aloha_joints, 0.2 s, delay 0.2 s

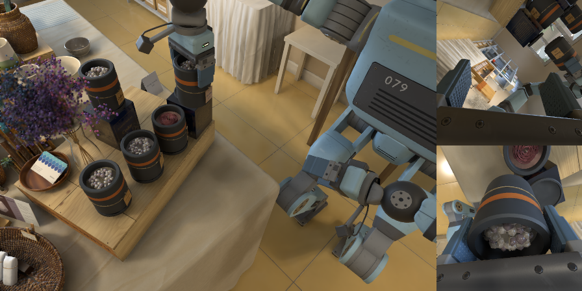R joints 125 64 -109 109 -72 97 44, 517 -392 1117, 0 0 -100, 0 -100 0, 84. L joints 92 32 -105 126 36 -13 -7, 423 -62 979, 10 -92 -37, 56 -25 79, 94. Torso joints 208. Camera 841 47 1515, -43 -46 -78, -75 67 2
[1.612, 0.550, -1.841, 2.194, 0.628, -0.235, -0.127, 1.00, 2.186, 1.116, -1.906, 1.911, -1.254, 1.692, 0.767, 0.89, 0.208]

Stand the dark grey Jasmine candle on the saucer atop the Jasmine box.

[1.609, 0.552, -1.840, 2.195, 0.626, -0.235, -0.128, 1.00, 2.199, 1.305, -1.918, 1.971, -1.325, 1.749, 0.659, 0.72, 0.209]
